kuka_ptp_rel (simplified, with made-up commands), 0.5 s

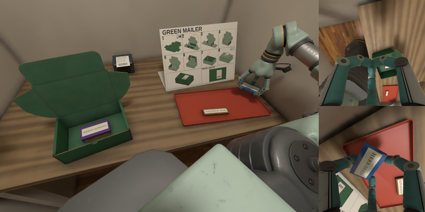R joints 110 105 -99 88 -138 123 16, 232 -690 872, 0 0 -100, -22 98 0, 67, tips 0 -46 146, 34 20 146, -33 20 146. L joints 124 40 -97 84 -117 137 -7, 492 254 1117, 0 0 -100, 100 -4 0, 0, tips 0 8 133, 7 -4 133, -6 -4 133. Torso joints 270. Base. Head -36 49. Camera 87 -47 1303, 53 -39 -75, -59 -81 0

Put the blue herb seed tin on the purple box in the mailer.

R: PTP_REL {A1 1.98, A2 -0.04, A3 -0.15, A4 11.18, A5 -1.07, A6 4.50, A7 4.66}
R: GRIP(51.7)
L: PTP_REL {A1 -0.08, A2 0.11, A3 0.02, A4 0.07, A5 -0.01, A6 -0.07, A7 0.01}
